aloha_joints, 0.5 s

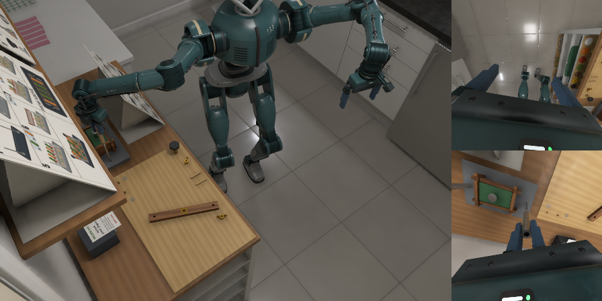R joints 114 27 92 84 67 80 118, 219 -676 237, 0 0 -100, 72 69 0, 17. L joints 129 26 -119 65 124 -97 32, 540 209 391, 0 0 -100, 0 -100 0, 110. Torso joints 407. Base. Camera 1265 -565 1403, -55 21 -81, 35 94 1
[2.244, 0.462, -2.070, 1.132, 2.171, -1.691, 0.554, 1.00, 1.985, 0.471, 1.603, 1.461, 1.177, 1.396, 2.061, 0.16, 0.407, 0.000, 0.000, 0.000]

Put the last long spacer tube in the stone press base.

[2.246, 0.460, -2.069, 1.128, 2.172, -1.694, 0.552, 1.00, 1.989, 0.476, 1.633, 1.467, 1.170, 1.362, 2.062, 0.00, 0.405, 0.000, 0.000, 0.000]
